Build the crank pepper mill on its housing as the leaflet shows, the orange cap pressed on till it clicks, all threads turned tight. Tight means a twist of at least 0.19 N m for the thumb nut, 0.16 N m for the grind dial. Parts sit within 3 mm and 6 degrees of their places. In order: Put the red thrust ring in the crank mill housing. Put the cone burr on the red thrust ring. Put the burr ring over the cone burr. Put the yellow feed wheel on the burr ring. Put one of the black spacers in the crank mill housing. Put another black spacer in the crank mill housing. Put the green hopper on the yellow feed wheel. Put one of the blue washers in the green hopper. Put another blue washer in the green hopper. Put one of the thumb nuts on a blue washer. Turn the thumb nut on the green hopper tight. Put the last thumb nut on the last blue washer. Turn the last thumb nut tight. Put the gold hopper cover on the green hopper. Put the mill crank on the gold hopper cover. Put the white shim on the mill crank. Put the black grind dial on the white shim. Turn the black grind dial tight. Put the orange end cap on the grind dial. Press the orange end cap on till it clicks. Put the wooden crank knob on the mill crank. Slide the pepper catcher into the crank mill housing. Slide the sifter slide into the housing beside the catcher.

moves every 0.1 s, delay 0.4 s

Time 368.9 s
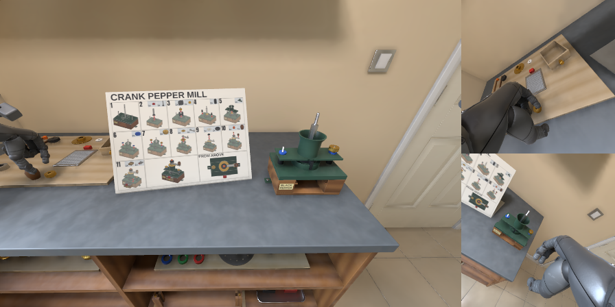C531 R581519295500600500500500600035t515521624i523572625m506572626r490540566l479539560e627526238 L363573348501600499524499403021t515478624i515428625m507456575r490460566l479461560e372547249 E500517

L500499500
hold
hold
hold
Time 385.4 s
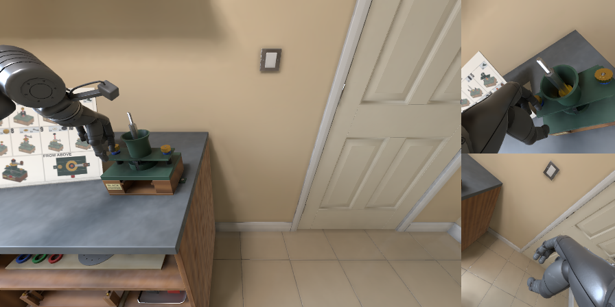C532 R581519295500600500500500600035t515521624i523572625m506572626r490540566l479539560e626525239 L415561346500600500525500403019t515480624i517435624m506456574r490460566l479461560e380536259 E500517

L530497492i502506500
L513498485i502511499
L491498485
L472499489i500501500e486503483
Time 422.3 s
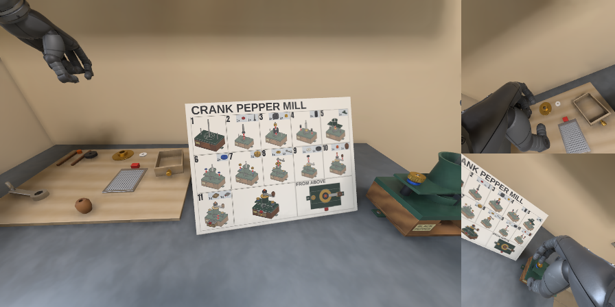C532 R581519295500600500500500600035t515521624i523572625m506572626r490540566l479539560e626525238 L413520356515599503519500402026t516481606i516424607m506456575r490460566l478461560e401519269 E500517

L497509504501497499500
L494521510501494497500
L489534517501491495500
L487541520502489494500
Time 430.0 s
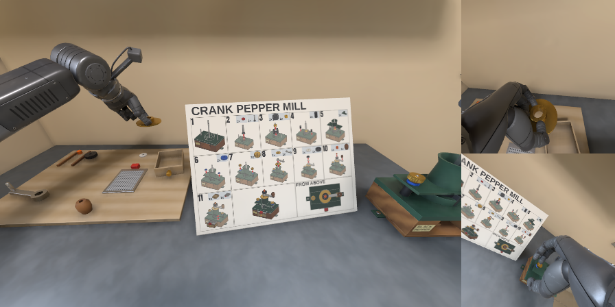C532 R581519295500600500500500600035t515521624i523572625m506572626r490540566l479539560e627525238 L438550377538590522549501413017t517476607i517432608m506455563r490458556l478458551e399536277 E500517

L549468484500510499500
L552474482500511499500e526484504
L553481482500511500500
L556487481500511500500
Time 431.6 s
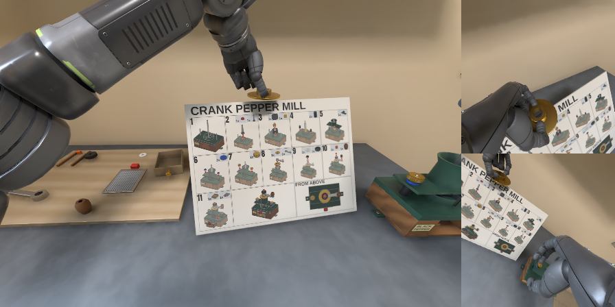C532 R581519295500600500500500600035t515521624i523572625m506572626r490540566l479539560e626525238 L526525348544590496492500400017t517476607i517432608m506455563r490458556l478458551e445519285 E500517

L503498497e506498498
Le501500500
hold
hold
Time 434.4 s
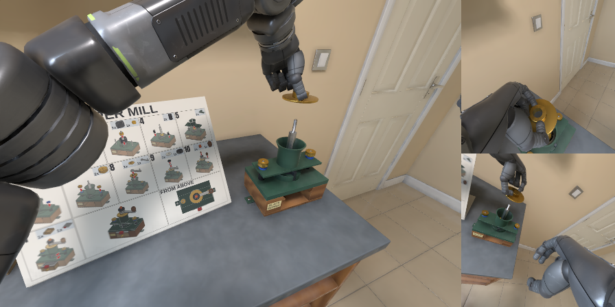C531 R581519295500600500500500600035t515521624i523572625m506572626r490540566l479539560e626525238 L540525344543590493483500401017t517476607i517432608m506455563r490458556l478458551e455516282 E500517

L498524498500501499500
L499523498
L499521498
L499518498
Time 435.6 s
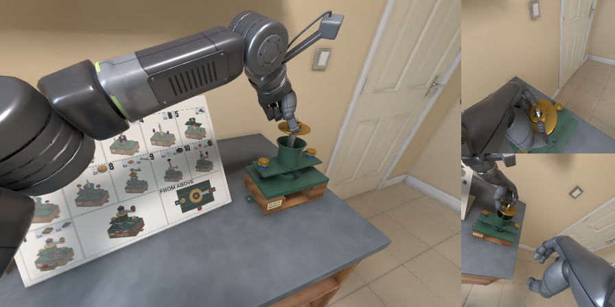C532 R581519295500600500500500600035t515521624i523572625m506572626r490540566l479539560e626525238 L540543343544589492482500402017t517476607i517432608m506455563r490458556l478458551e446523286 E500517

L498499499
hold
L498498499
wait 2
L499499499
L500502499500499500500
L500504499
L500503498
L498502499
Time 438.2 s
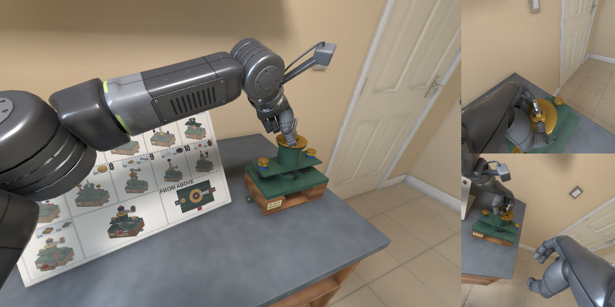C532 R581519295500600500500500600035t515521624i523572625m506572626r490540566l479539560e626525238 L540552343544590492483500402017t517476607i517432608m506455563r490458556l478458551e444526288 E500517

hold
Lt500496498i501506499
Lt500499499i500502499
Lt500501500i500499500
Lt500502500
Lt500503500i500498500
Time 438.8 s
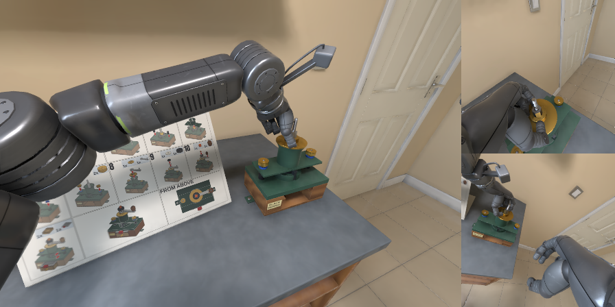C532 R581519295500600500500500600035t515521624i523572625m506572626r490540566l479539560e626525238 L540552343544590492483500402017t517476607i517432608m506455563r490458556l478458551e444526288 E500517

L499499499t500503500i500498500
Lt499505500i499494499m500500502r500501501l500501501
Lt499503500m500501506r500501504
Lt500502500m500502507l501502505
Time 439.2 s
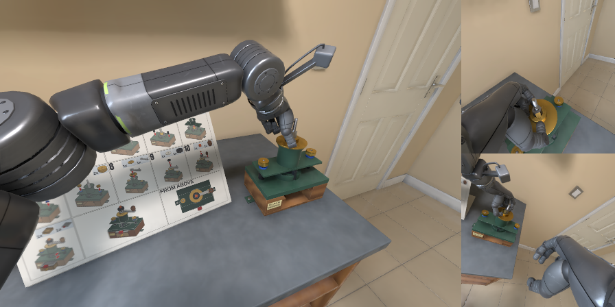C532 R581519295500600500500500600035t515521624i523572625m506572626r490540566l479539560e626525238 L540552343544589492483500402020t516478607i517430608m506455563r490458556l478458551e444526288 E500517

Li500499500m500501507r500501507l501501504
L497498499m500500505l501502504
L491492500m500499504r500501505l501502503
L483486502l500501503
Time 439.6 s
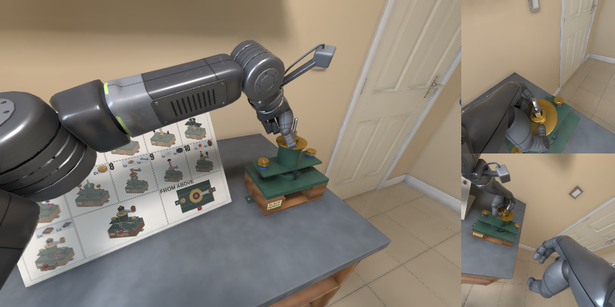C532 R581519295500600500500500600035t515521624i523572625m506572626r490540566l479539560e626525238 L540552343544589492483500402026t516482607i516425607m506456567r490459559l478459552e444526288 E500517

L473484503l500500502
L469488504e479497497
L476493503l500499501
hold
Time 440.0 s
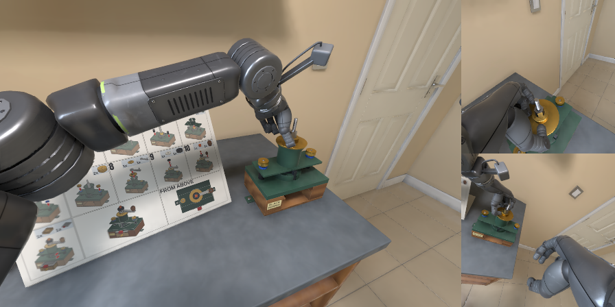C532 R581519295500600500500500600035t515521624i523572625m506572626r490540566l479539560e626525238 L538550343544589492483500402027t516482607i516424607m506457573r490460565l479462557e443526288 E500517

hold
hold
hold
Lt500500501i500499502m500500501
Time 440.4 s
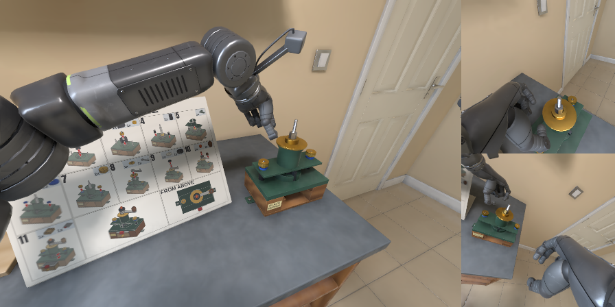C531 R581519295500600500500500600035t515521624i523572625m506572626r490540566l479539560e626525238 L528547346544589492483500402027t516482607i516424607m506456574r490460566l479461559e436525288 E500517

Lt501504508i500493510m499499511
Lt503514516i502482517m499486535
Lt499524515i504475514m499463547
Lt499525508i506480506m501443538
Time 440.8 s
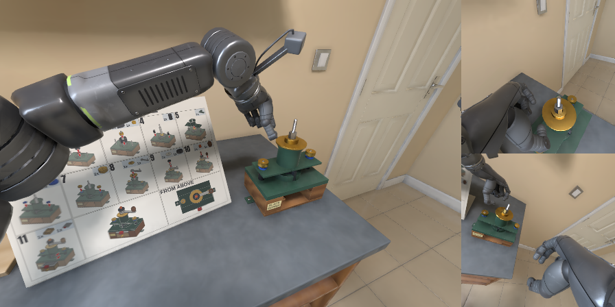C531 R581519295500600500500500600035t515521624i523572625m506572626r490540566l479539560e626525238 L529547346544590492483500402027t516482607i516424608m506456574r490460566l479461559e435525287 E500517

Lt498516502i504492501m501456517
Lt499507499i504496499m501473502
Lt499503499m501488499
hold
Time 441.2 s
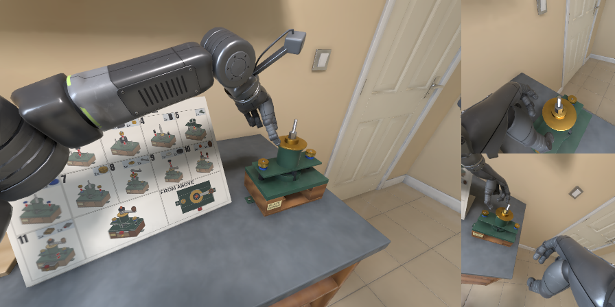C531 R581519295500600500500500600035t515521624i523572625m506572626r490540566l479539560e626525238 L529547346544590492483500402079t517504624i520398625m505423623r490460566l479461559e435525287 E500517

hold
Lm500499500
L498498498t499492502i500501500m500502500
L488498493500499501500t499486502i500506500m500508500
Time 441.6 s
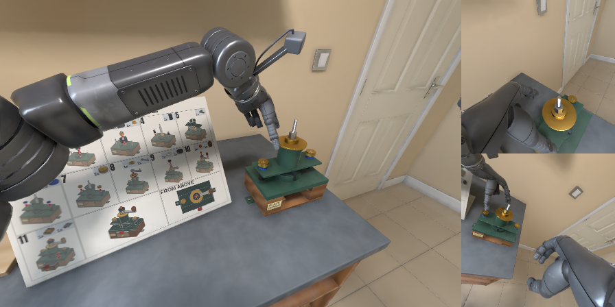C531 R581519295500600500500500600035t515521624i523572625m506572626r490540566l479539560e626525238 L529547346544590492483500402096t516512623i523397625m507394625r490460566l479461559e436525287 E500517

L475498487500497501500t500483501i500510500m500512500
L460498481500495502500t500488500m500512500
L452499476500495503500t500490500i500509499m500512500e455494484
L447498473500495503500t500489500i500510500m500512500e453493480
L446499472499494503500t500492500i500511500m500512500
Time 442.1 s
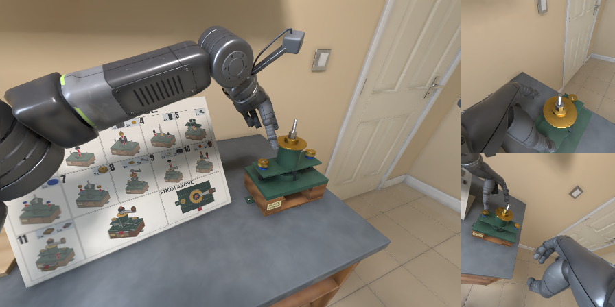C531 R581519295500600500500500600035t515521624i523572625m506572626r490540566l479539560e626525238 L524547343543590493484500401082t515500625i523404626m507401625r490460566l479461559e431525286 E500517

L446498472499494504500t500495500i500511500m500512500
L446499472499494504500t500497500i500504500m500505500
L446498472499495504500t500497500i500505500m500504500e459502472
L445498473499494503500t500497500e460504470
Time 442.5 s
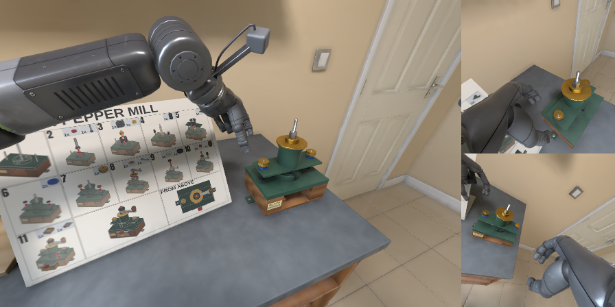C532 R581519295500600500500500600035t515521624i523572625m506572626r490540566l479539560e626525238 L508547335541591496491500400059t515488625i523415626m507415625r490460566l479461559e417523281 E500517

L445498473500494504500t500499500i500502500m500502500e461506468
L446498472500494504500t500494499i500504499m500504499r500500498l500500499e463509467
L446499472499495504500t500499500i501500500m500501500r499500500l500500501e465512466
L446499473499495503500r500500501l500500501e468515465
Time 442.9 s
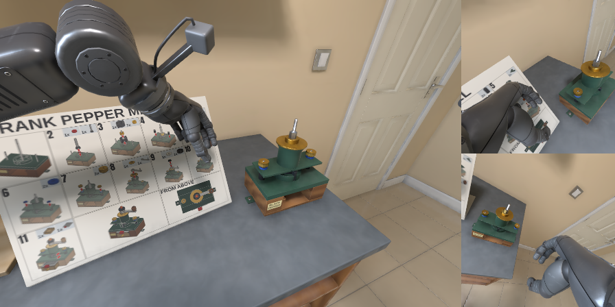C532 R581519295500600500500500600035t515521624i523572625m506572626r490540566l479539560e626525238 L486547324537593499499499400046t515484625i523423626m507423625r490460566l479461559e400523271 E500517

L445499473499494504500i500498500r500500501e469517464
L445499472499494504500m500499500e472519463
L447498472500494504500e475521464
L446499472499494504500e477523463
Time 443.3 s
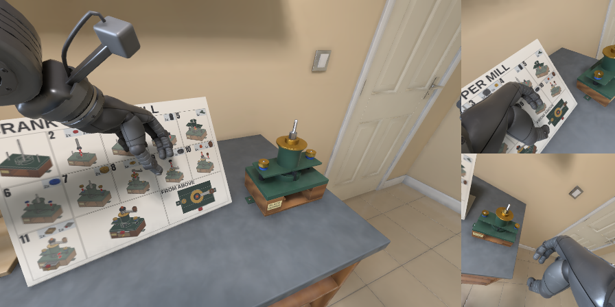C531 R581520295500600500500500600035t515521624i523572625m506572626r490540566l479539560e627526238 L465547315533595501507499400040t515481624i524425625m506426625r490460565l478461559e385527258 E500517

L447498474499494504500
L445499474499494503500
L445502476499494503500
L444503478499494504500
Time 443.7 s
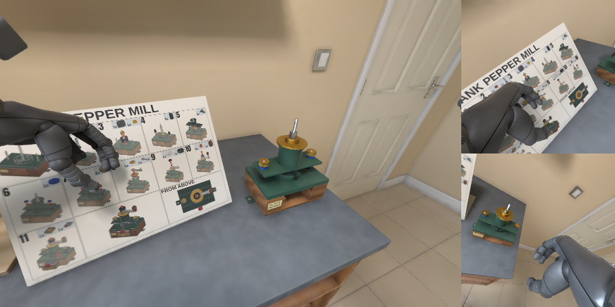C531 R581519295500600500500500600035t515521624i523572625m506572626r490540566l479539560e627526238 L444547304528596504516499401043t515482624i524424625m507425625r490460566l478461560e373535243 E500517

L444505482499494504500
L444507484499494504500
L444509487499494503500
L443510488499494503500
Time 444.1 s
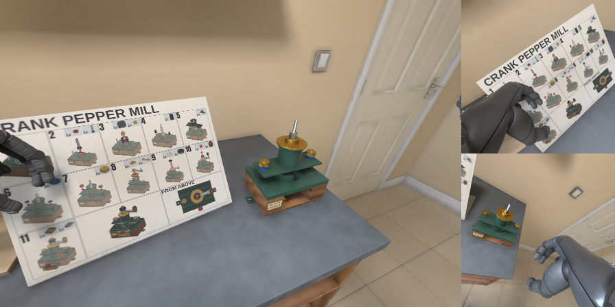C531 R581519296500600500500500600035t515521624i523572625m506572626r490540566l479539560e627526239 L422548294524597505524499403043t515482624i524424625m507424625r490460566l478461560e366545230 E500517

L442511489498494503500
L443511490498494504500
L443511490498494504500
L443511490499494504500
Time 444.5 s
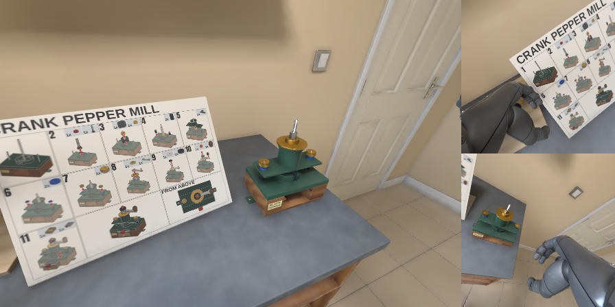C531 R581519296500600500500500600035t515521624i523572625m506572626r490540566l479539560e627526239 L399551288519598506532499405043t515482624i524424625m507424625r490460566l478461560e363557218 E500517

L443510490499494503500
L443510490499494503500e502510489
L444511490498494504500e502510493
L444511490498494504500e501507496
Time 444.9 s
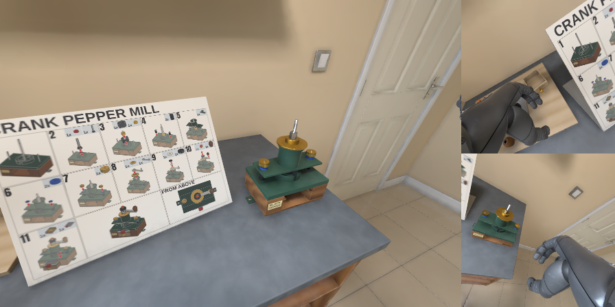C531 R581519296500600500500500600035t515521624i523572625m506572626r490540566l479539560e627526239 L373557284514599504541498409043t515482624i524424625m507424625r490460566l478461560e364566208 E500517

L444510490499494504500e501504496
L444511489499494503500
L444510490499494504500
L443511490499494504500
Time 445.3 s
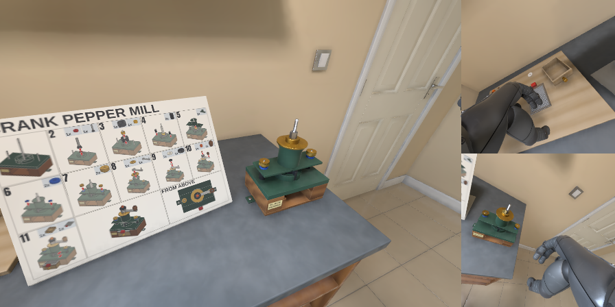C531 R581519295500600500500500600035t515521624i523572625m506572626r490540566l479539560e627526239 L353561281511599503547498412043t515482624i524424625m507424625r490460566l478461560e364568205 E500517

L443510491499494504500
L444510491499494504500
L445509491499494504500
L447510491499494504500
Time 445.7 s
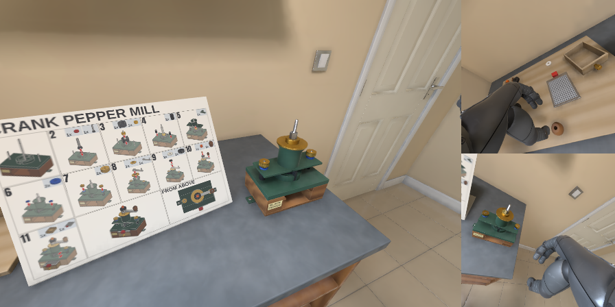C531 R581519295500600500500500600035t515521624i523572625m506572626r490540566l479539560e627526239 L330566276507600502554498416043t515482624i524424625m507424625r490460566l478461560e365569204 E500517

L460511494499496503500
L474513496499497502500
L488509499
hold
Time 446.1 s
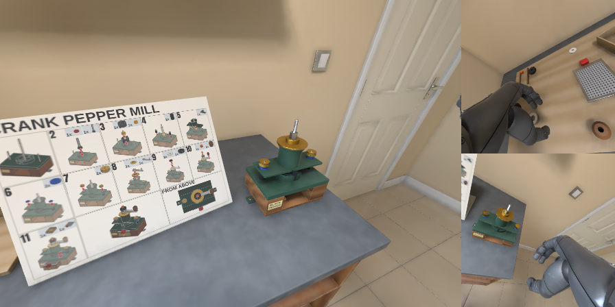C531 R581519295500600500500500600035t515521624i523572625m506572626r490540566l479539560e627526239 L305571272502600501561499421043t515482624i524424625m507424625r490460566l478461560e364565208 E500517

hold
hold
hold
hold
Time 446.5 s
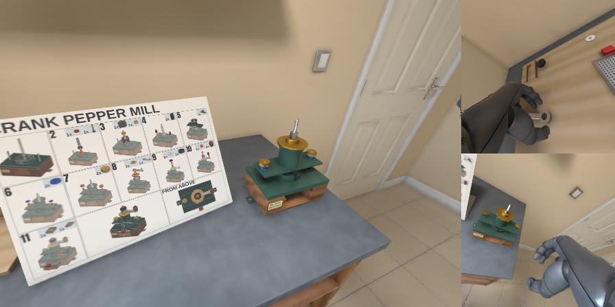C531 R581519295500600500500500600035t515521624i523572625m506572626r490540566l479539560e627526239 L297575271501600500563499423043t515482624i524424625m507424625r490460566l478461560e364564209 E500517

hold
L503498500
hold
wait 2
L491505500
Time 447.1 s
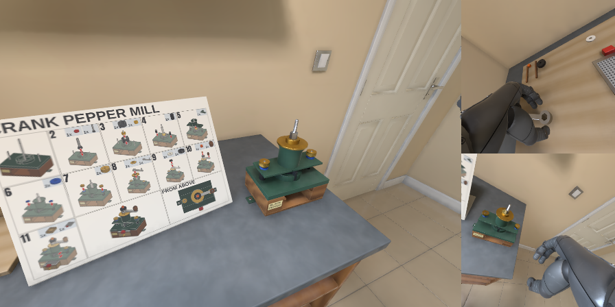C531 R581519295500600500500500600035t515521624i523572625m506572626r490540566l479539560e627526239 L297575271501600500563499423043t515482624i524424625m507424625r490460566l478461560e364564209 E500517

L483512501500500501500
L485522501
L493526500e501508494
Re500502502 L498525499e501511491
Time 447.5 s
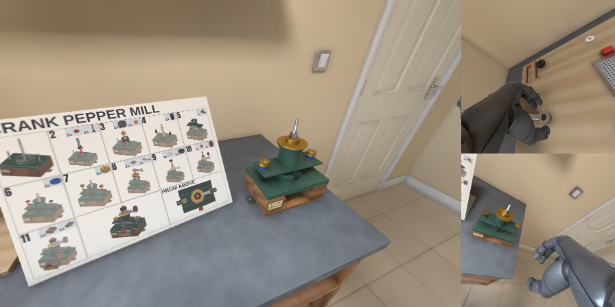C531 R581519295500600500500500600035t515521624i523572625m506572626r490540566l479539560e627526239 L298575271501600500563499423043t515482624i524424625m507424625r490460566l478461560e364564209 E500517

L500517499501500500500
L502507500
L501503499
hold
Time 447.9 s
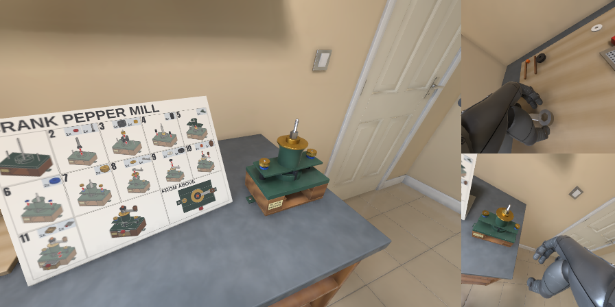C532 R581519295500600500500500600035t515521624i523572625m506572626r490540566l479539560e627525239 L292585271500600499563499423043t515482624i524424625m507424625r490460566l478461560e364564208 E500517

hold
hold
Lt500495500i500504500m500505500
hold
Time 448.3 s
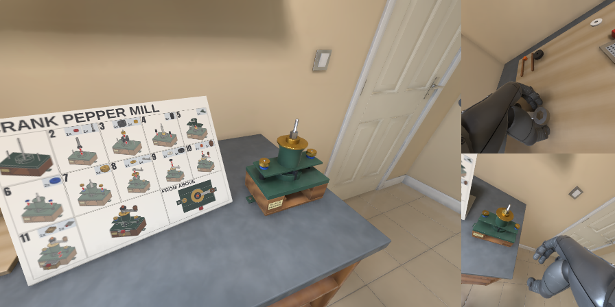C531 R581519295500600500500500600035t515521624i523572625m506572626r490540566l479539560e627526239 L292588271500600500563500423043t515482624i524424625m507424625r490460566l478461560e364566208 E500517

Lt500495500i500504500m500505500
Lt500495500i500504500m500505500
Lt500496500i500504500m500505500
Lt500496500i500504500m500505500
Lt500501500i500504500m499500500
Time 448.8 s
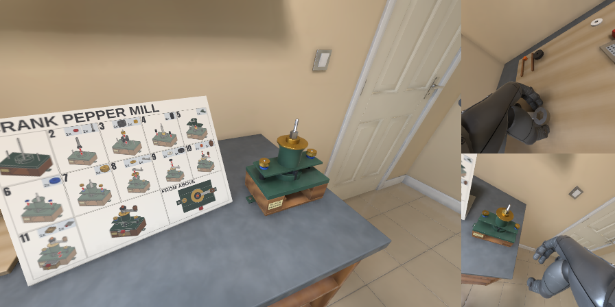C531 R581519295500600500500500600035t515521624i523572625m506572626r490540566l479539560e627526239 L292588271500600500563500423035t515478625i524427625m506429625r490460566l478461560e364566208 E500517

Li500504501m500499500
Lt500497499i500499500m500502499
Lt501484497i499504499m500507498r500500499l501500498
Lt502473492i499509497m499513496r500500497
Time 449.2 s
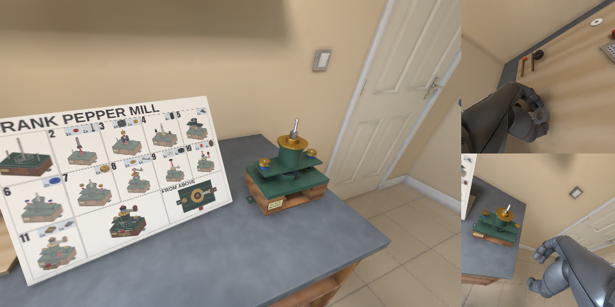C531 R581519295500600500500500600035t515521624i523572625m506572626r490540566l479539560e627526239 L292588271500600500563500423029t515475625i524432625m507432626r490460566l478461560e364566208 E500517

Lt503467488i498515495m499515494l501500497
L501496499t503469488m499516493r500500497
L501492499i498516495r500500497l501500497
L502484500r500500497
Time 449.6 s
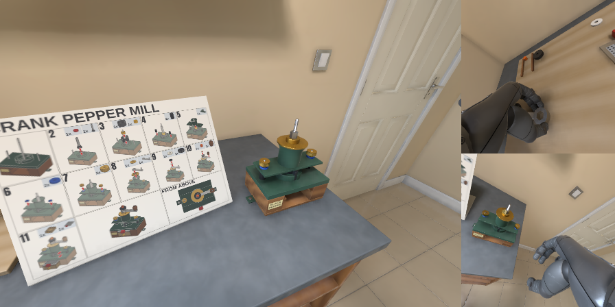C531 R581519295500600500500500600035t515521624i523572625m506572626r490540566l479539560e627526239 L292588271500600500563500423027t515474624i523432625m506433625r490460565l479461559e364566208 E500517

L502475500r500500497l500500498
L501470500m500516493r500500497l500500498
L501470500
L501478500r500499498l500499498
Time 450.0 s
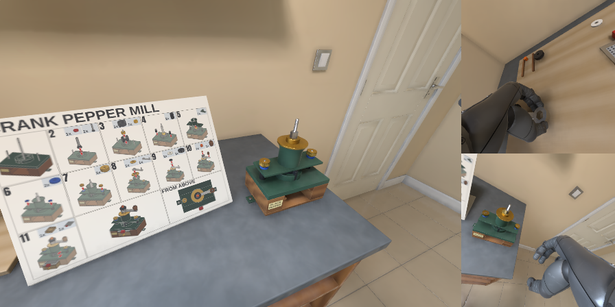C531 R581519295500600500500500600035t515521624i523572625m506572626r490540566l479539560e627526239 L292586271500600500563500423025t516473624i523433625m505433625r490460561l479461555e364565208 E500517

L501488500
hold
Lt502470488r499499499l500499499
hold
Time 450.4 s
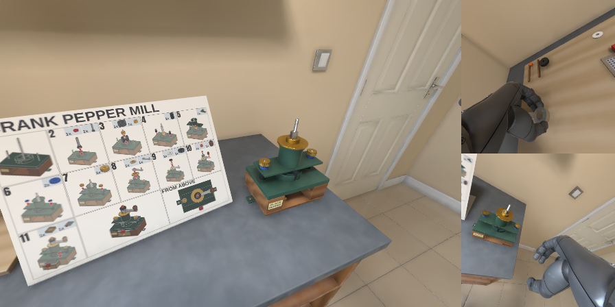C531 R581519295500600500500500600035t515521624i523572625m506572626r490540566l479539560e627526239 L292576271500600500563500423025t516473624i523433625m506433625r491460559l479461553e364562212 E500517

B500499499
Lt502470489r500499499l500499499 B502496491
B506489476
B510480458
